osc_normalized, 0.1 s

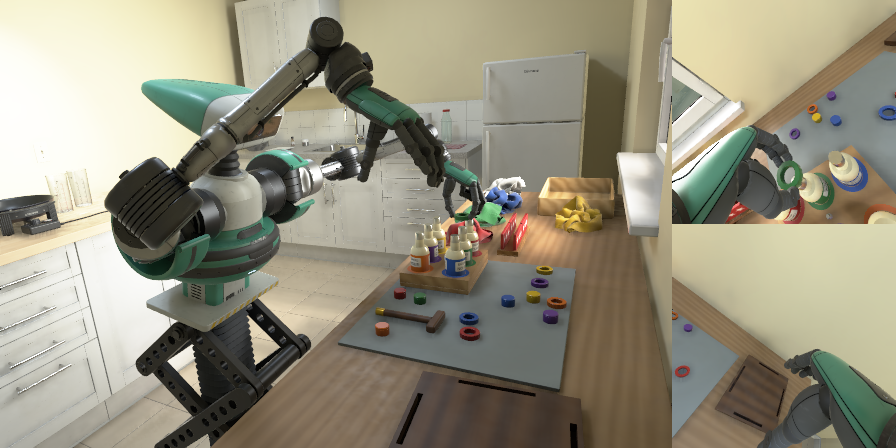R 533 -141 381, -1 0 -100, 100 0 -1, 96, tips 15 -12 123, 21 106 124, 4 106 125, -13 107 122, -28 104 102. L 504 368 185, 1 -1 -100, -100 -1 -1, 33, tips 15 -22 124, 24 -69 126, 6 -70 125, -10 -43 56, -22 -42 51. Base. Camera 789 -793 509, -48 84 -27, 88 47 -8

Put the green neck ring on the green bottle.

[0.000, 0.000, 0.000, 0.000, 0.000, 0.000, -1.00, 0.000, 0.000, 0.000, 0.000, 0.000, 0.000, 0.000, 0.000, 0.000, 0.000, 0.000, 0.000, 0.000, 0.000, 0.000, 0.000, 0.000, 0.000, 0.000, 0.000, 0.000, 0.63, 0.000, 0.000, 0.000, 0.000, 0.000, 0.000, 0.000, 0.000, 0.000, 0.000, 0.000, 0.000, 0.000, 0.000, 0.000, 0.000, 0.000, 0.000]
